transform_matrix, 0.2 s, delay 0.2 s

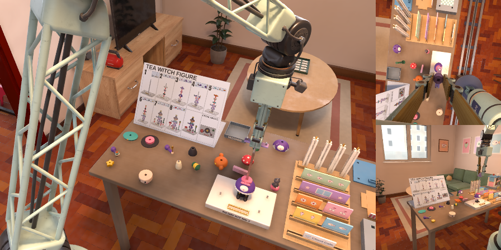R 567 -385 338, 0 0 -100, -100 0 0, 32. Camera -125 -415 956, 70 27 -66, 38 -92 3
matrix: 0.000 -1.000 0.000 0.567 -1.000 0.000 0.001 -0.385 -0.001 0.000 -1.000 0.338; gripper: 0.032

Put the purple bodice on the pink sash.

matrix: -0.008 -1.000 0.001 0.568 -1.000 0.008 -0.001 -0.384 0.001 -0.001 -1.000 0.324; gripper: 0.026
